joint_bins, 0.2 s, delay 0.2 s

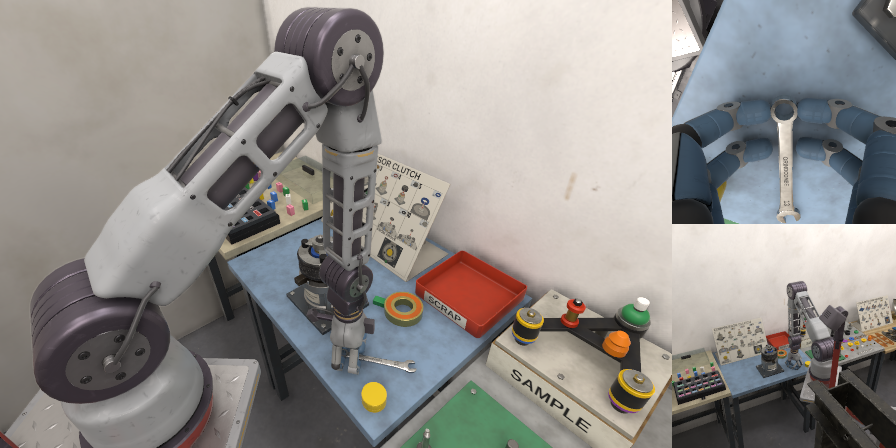R joints 49 51 134 0 -5 -38, 486 -272 -3, 0 0 -100, 98 -19 0, 18, tips 18 -17 130, 18 18 130, -18 18 130, -18 -18 130. Torso joints 479. Base. Camera -16 -313 709, 82 9 -56, 7 -100 -6

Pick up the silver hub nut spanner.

128 128 128 128 128 128 39 128 125 127 128 131 128 128 125 128 128 131 128 128 128 128 128
